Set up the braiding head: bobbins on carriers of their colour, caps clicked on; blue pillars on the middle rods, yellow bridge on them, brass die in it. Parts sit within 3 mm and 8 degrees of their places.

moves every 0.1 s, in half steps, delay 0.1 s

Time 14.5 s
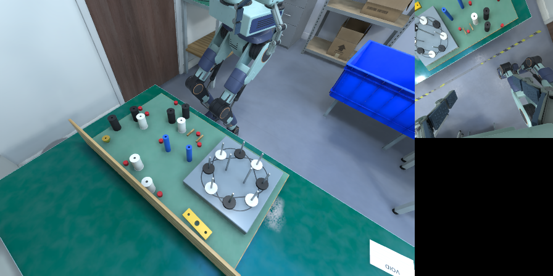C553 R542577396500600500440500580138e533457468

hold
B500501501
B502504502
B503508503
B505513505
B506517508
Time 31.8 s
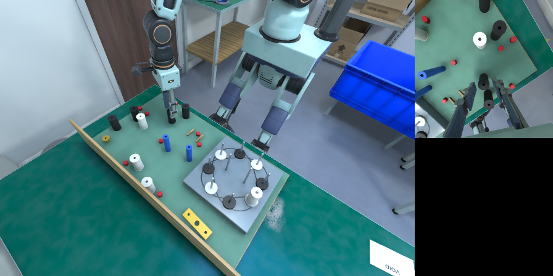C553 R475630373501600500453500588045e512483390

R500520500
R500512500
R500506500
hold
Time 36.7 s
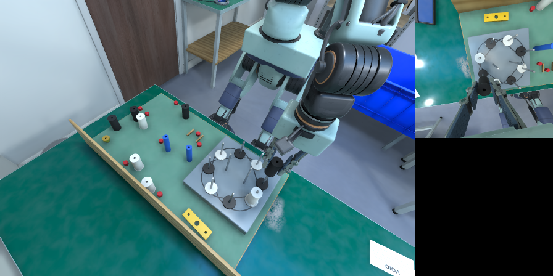C553 R552609304499600502416498554030e559475363

R500538500e492518482
R500554500498500501500e493528473
R500564500
R500560500
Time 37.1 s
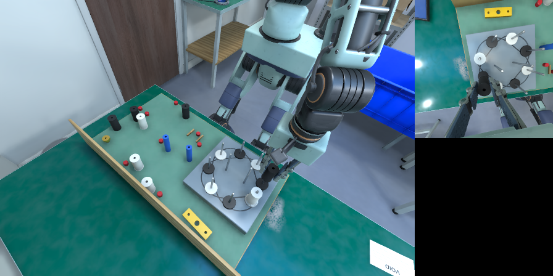C553 R552618304498600502416498554030e559480358

R500544500
R500526500
R500512500
hold
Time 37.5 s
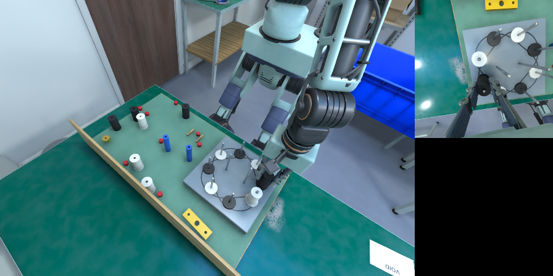C553 R552627304498600502416498554030e558486353

hold
R500502500500500500515
hold
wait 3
R500500500
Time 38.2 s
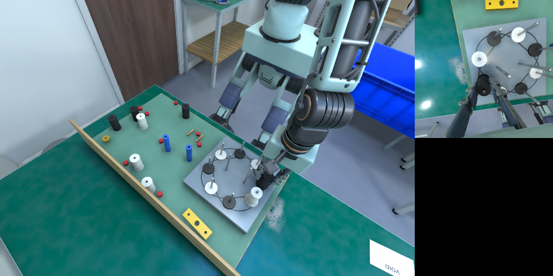C553 R552627304498600501416498554034e558486353

hold
hold
R500490500
R500474500
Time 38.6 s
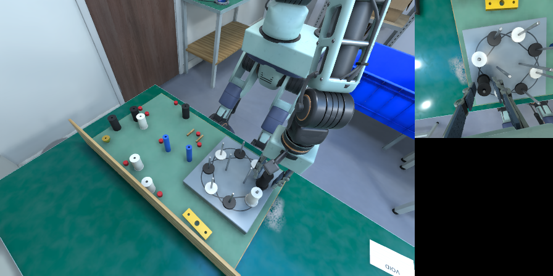C553 R552627304498600502416498554045e558486353

R500450500
R499422503
R491406511
R481404524
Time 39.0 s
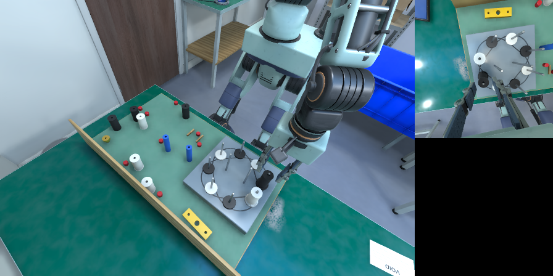C553 R551611305498600501416498554045e559476362

R464424542502506499500
R447456562502514499500
R436486577500518500500
R434506580500518500500
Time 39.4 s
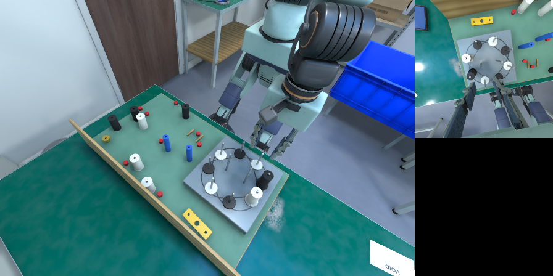C553 R543600315498600501420498559045e557469372

R432518580502516499500
R432522580502516499500
R432522580500516500500
R434520580500516500500
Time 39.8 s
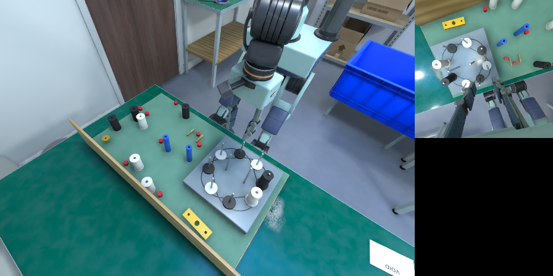C553 R528604332499600501428498569045e552465380

R432522580500516500500
R434522578500514500500
R434522578500514500500
R434520580500516500500
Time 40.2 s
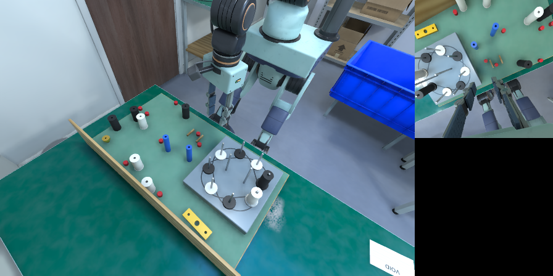C553 R514609349500600501436499577045e545465385

R432520580500516500500
R433522582500516500500
R434522580500516500500
R434520578500514500500
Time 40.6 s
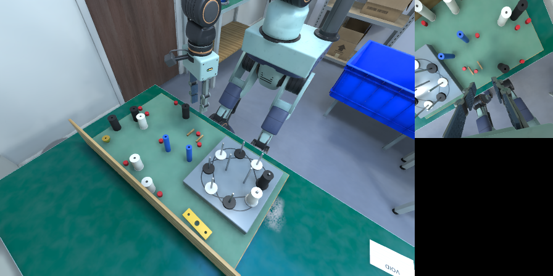C553 R498614369500600500447500585045e532467393

R442524566500512500500
R461534547500510500500
R479538524
R492530509
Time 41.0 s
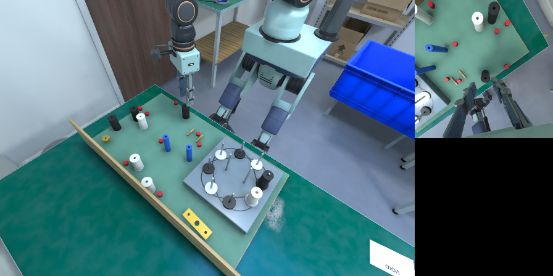C553 R489620379501600499453501588045e524470396

R499518503
hold
hold
hold
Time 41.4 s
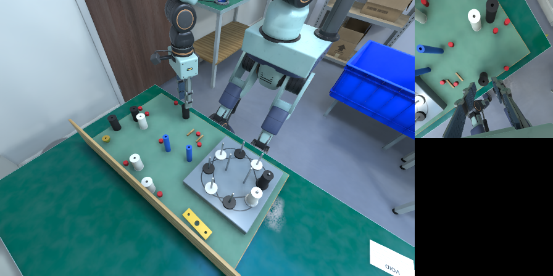C553 R489623379501600499453501588045e521473395

hold
R501512497
R501524497
R501538497
R500546500
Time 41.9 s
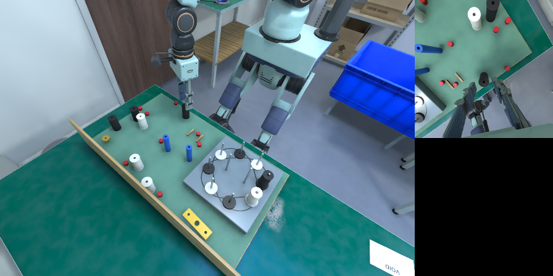C553 R489626379501600500453501588045e518476394

R500544500
R500534500
R500520500
R498512501
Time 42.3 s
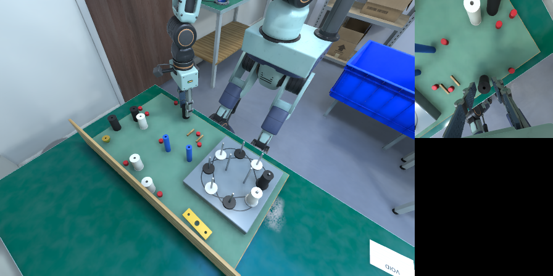C553 R489634379501600500453501588045e513481391

R500506500
hold
hold
hold
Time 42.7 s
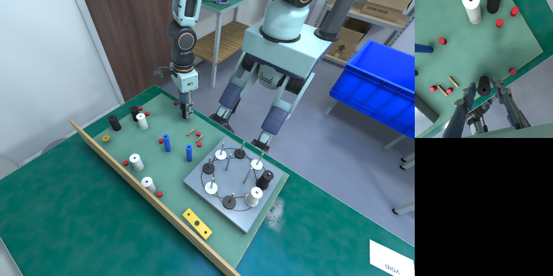C553 R489636379501600499453501588045e512482391

R500500500500500500460
R500500500500500500460
R500500500500500500460
R500500500500500500467
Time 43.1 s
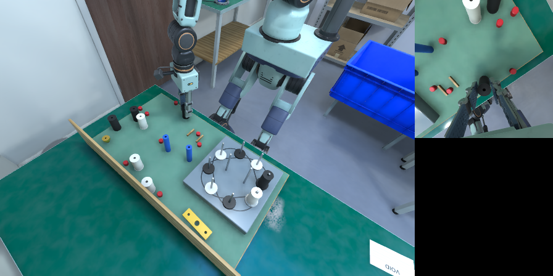C553 R489636379501600499453501588030e512482391

hold
hold
R500498500
R500484500
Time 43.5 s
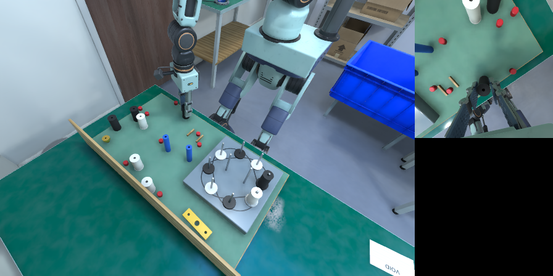C553 R489636379501600499453501588030e512482391

R501462497
R504434488
R510414473
R520418449502492499500
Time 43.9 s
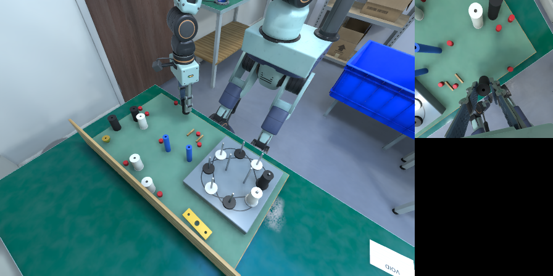C553 R489625377500600499453501588030e518476393

R530436428502484499500
R535458412500480500500
R539472404500480500500
R540480402500480500500
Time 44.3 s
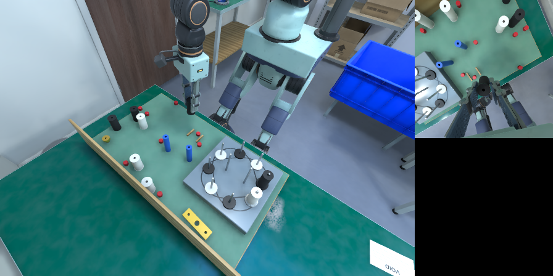C553 R496613361500600500443500582030e532468390

R541484399500480500500
R541484399499480498500
R540484402497482499500
R538482402498482501500
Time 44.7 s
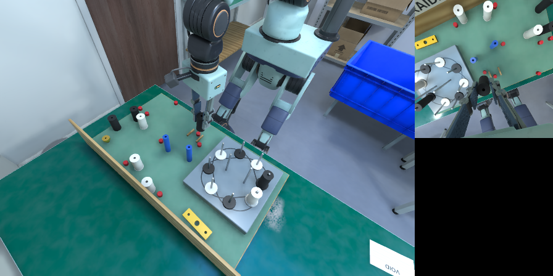C553 R505609340500600501432500573029e538469382

R540482400498480501500
R540482402500480500500
R540482402499482498500
R540482402497482499500
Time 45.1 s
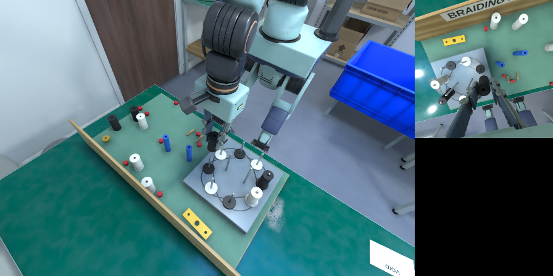C553 R513605319500600501422500563029e542473374

R540482400498480501500
R538482402498482501500
R536488409500484500500
R527504431500486500500
